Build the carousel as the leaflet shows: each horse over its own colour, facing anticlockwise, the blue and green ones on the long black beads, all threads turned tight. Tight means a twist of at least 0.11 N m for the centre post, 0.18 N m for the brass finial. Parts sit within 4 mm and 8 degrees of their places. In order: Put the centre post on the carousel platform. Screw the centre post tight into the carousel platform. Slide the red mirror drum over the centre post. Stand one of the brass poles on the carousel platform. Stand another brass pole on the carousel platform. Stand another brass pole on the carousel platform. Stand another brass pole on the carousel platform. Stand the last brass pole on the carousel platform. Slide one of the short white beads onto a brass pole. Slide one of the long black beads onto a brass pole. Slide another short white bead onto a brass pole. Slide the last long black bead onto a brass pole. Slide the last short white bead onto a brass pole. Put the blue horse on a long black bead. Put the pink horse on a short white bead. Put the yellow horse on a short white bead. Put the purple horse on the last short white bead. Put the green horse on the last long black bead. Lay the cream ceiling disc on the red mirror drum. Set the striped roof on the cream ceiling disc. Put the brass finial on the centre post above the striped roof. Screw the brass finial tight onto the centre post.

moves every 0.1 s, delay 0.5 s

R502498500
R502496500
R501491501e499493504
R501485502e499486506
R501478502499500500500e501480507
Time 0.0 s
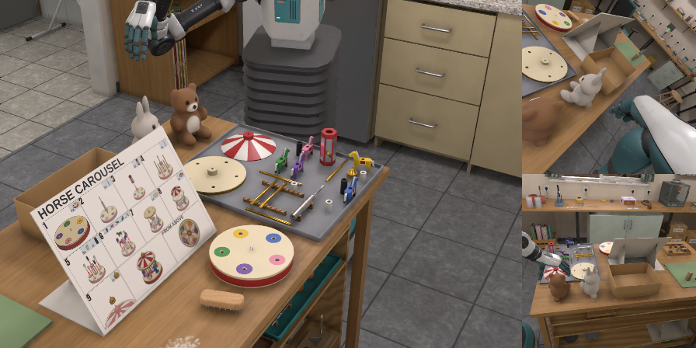C533 R414700739500600500477500403096t515488623i521606624m504606625r487607622l472604602e412717808

R502472503498500501500e501476505
R503463504497500501500e500471502
R503461504e499470501
R503462504498500500500e499470502
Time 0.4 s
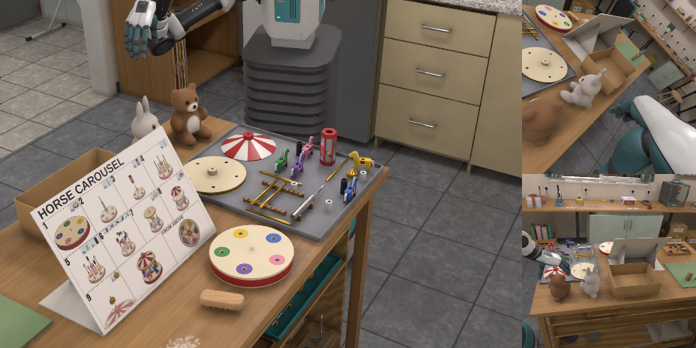C533 R414698739500600500477500403096t515488623i521606624m504606625r487607622l472604602e412717807

R502466503498500501500e499472505
R502468503e499473506
R503467503498500501500e498471506
R503467503e498471506
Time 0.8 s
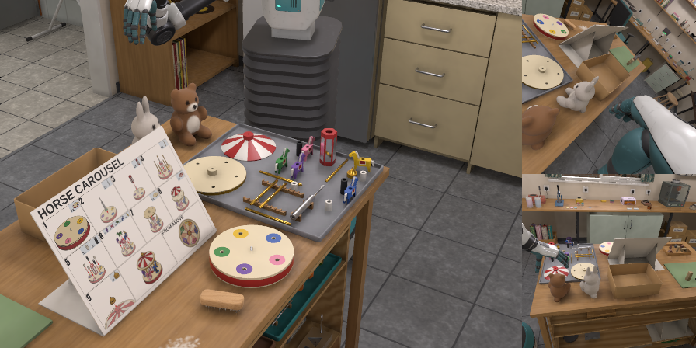C533 R415686741500600497477497403096t515488623i521606624m504606625r487607622l472604602e413708808

R503468503499500500500e498471506
R502468503499500500500e497471506
R502469502e497472506
R502469502499500501500e498473506
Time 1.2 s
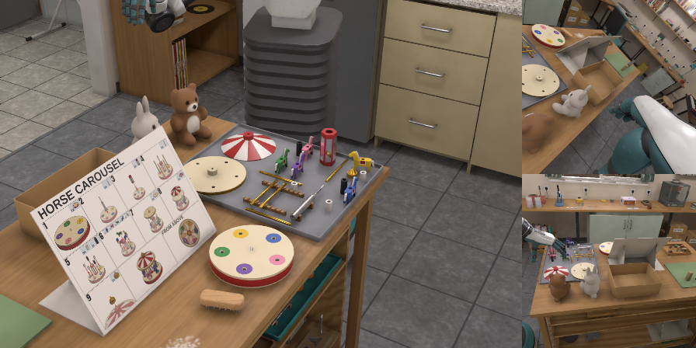C533 R415673742499600495477494403096t515488623i521606624m504606625r487607622l472604602e413696808

R503470501e498473506
R503471501e498473506
R502472501500500500500e498473506
R502473501e498474506
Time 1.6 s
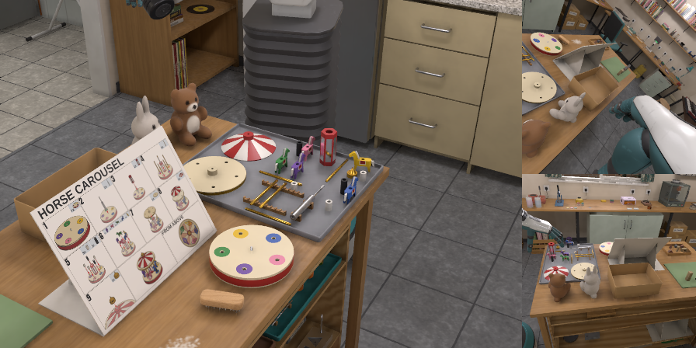C533 R415661743499600493477493403096t515488623i521606624m504606625r487607622l472604602e414685808

R502477501e497476510
R502483500e496481511
R502490500
hold
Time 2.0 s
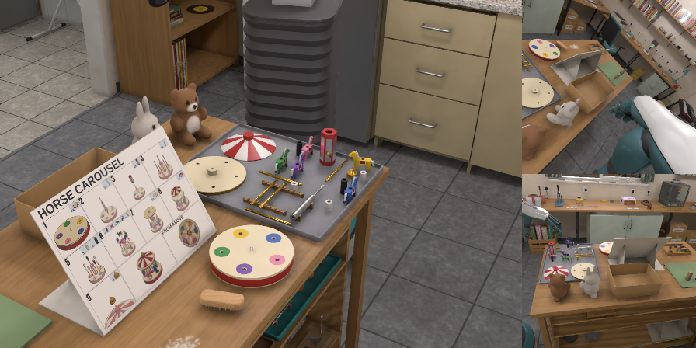C533 R415649744498600491477491403096t515488623i521606624m504606625r487607622l472604602e414675808

hold
R501497500499500500500
hold
R502497500
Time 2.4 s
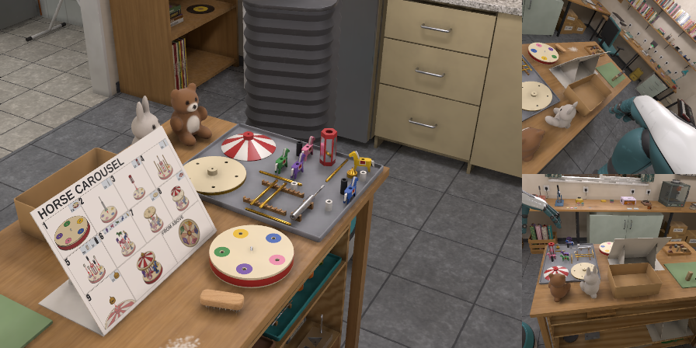C533 R415642744498600492477491403096t515488623i521606624m504606625r487607622l472604602e414665810

hold
Ri499500500m500495500r500499500
Ri497500500m500471496r500482501l500495503
Ri495500500m501447477r501452490l503467506
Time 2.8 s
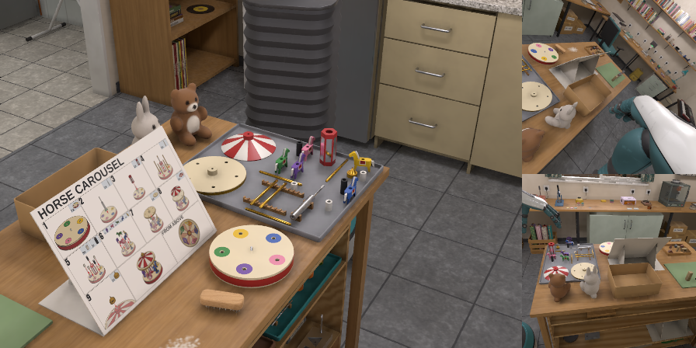C533 R415642744499600491477491403096t515488623i521606624m504606625r487607622l472604602e413665811

Ri495500500m502448460r502438461l507440489
Rm502469456r502457449l507443460
Rm501489472r501483462l502471455
Rr501498481
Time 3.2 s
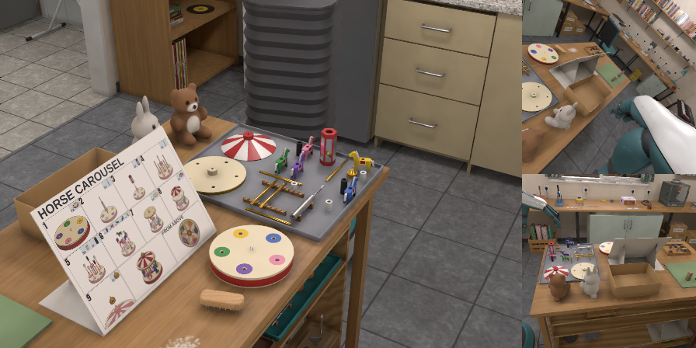C533 R415642744499600491477491403096t515488623i521606624m504603625r487606622l472604602e413665811

Rm500499496l500501489
Rr500500495l501500495
Rl501500497
Rr500500499
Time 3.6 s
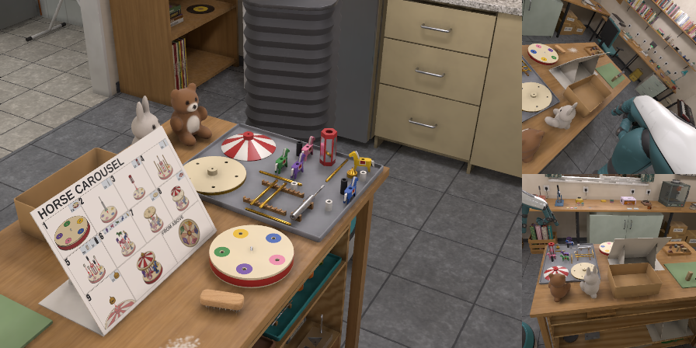C533 R415642744499600491477491403072t515488623i515605624m506545581r489541578l478538580e413665811

hold
hold
R502499500500501500500
R501502499500502500500
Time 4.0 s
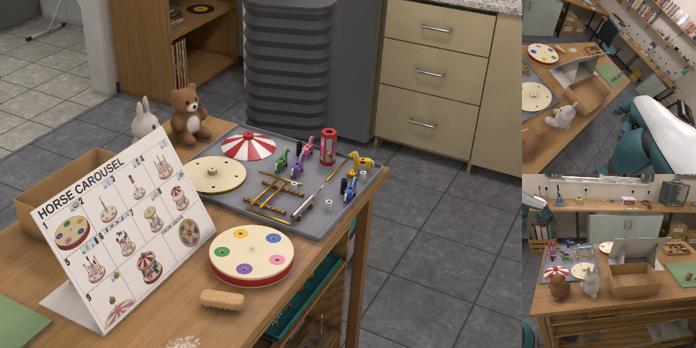C533 R415642744499600491477491403072t515488623i515605624m506543574r490540566l479539560e413665811

R499508498500505499500
R497515498500507498500
R495522498501510498500
R493527499501513498500
R492532500500515498500
R491536502500517498500
R490539505499518499500
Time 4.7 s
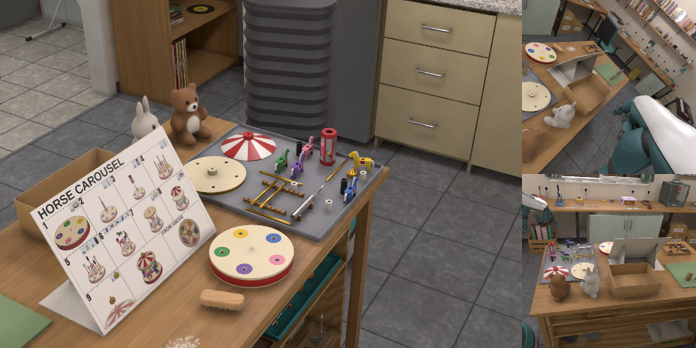C533 R415643744499600491474491404072t515488623i515605624m506543574r490540566l479539560e414666811

R490541507499518500500
R490541510499518501500
R492540513499517502500
R493537515499516503500
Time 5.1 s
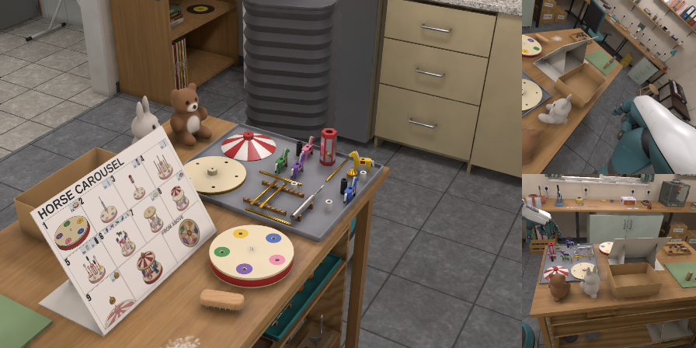C533 R412654743501600492458493409072t515488623i515605624m506543574r490540566l479539560e415672816

R494534516499514504500
R495530516498512504500
R496525516498510504500
R497521515498509504500
